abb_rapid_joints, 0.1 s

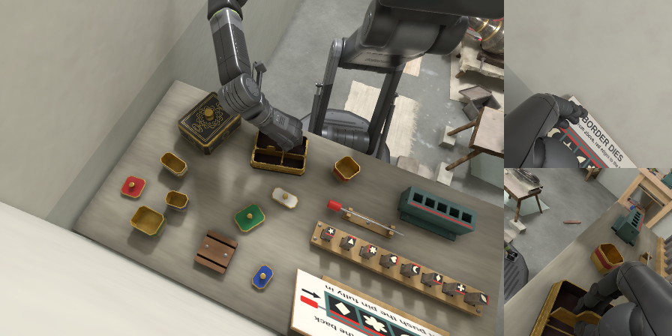R joints 5 59 -18 101 98 -73 -71, 322 -302 858, -6 8 -100, 12 99 7, 0, tips 16 39 124, 24 52 125, 7 54 125, -10 43 56, -22 42 51. L joints 9 27 12 104 92 -47 34, 502 243 1104, 27 -96 1, -96 -27 -4, 96, tips 15 12 123, 21 -106 124, 4 -106 125, -13 -107 122, -28 -104 102. Torso joints 367. Base. Camera 735 -352 1580, -40 -3 -91, -14 99 3
T_ROB_R: MoveAbsJ [5.3,59.3,-17.8,100.9,97.8,-73.1,-71.1], vmax, fine, tool0;
T_ROB_R: g_MoveTo 0.0;
T_ROB_R: Set_thumb [15.6,39.1,123.8];
T_ROB_R: Set_index [24.5,51.7,125.5];
T_ROB_R: Set_middle [6.5,53.7,124.6];
T_ROB_R: Set_ring [-9.9,43.1,55.9];
T_ROB_R: Set_little [-22.0,41.7,50.7];
T_ROB_L: MoveAbsJ [8.6,26.6,11.9,104.5,92.3,-46.8,34.0], vmax, fine, tool0;
T_ROB_L: g_MoveTo 96.0;
T_ROB_L: Set_thumb [15.0,12.0,123.1];
T_ROB_L: Set_index [21.1,-105.6,124.2];
T_ROB_L: Set_middle [4.0,-106.2,125.3];
T_ROB_L: Set_ring [-12.6,-106.9,121.5];
T_ROB_L: Set_little [-28.1,-104.4,102.2];
Set_torso [367.2];
Set_base [0.0,0.0,0.0];

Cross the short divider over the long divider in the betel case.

T_ROB_R: MoveAbsJ [4.8,59.2,-17.5,101.0,97.5,-72.4,-71.7], vmax, fine, tool0;
T_ROB_R: Set_thumb [18.1,50.1,119.9];
T_ROB_R: Set_index [22.0,45.6,122.6];
T_ROB_R: Set_middle [6.1,49.6,122.6];
T_ROB_R: Set_ring [-10.0,43.0,55.8];
T_ROB_R: Set_little [-21.5,41.8,51.0];
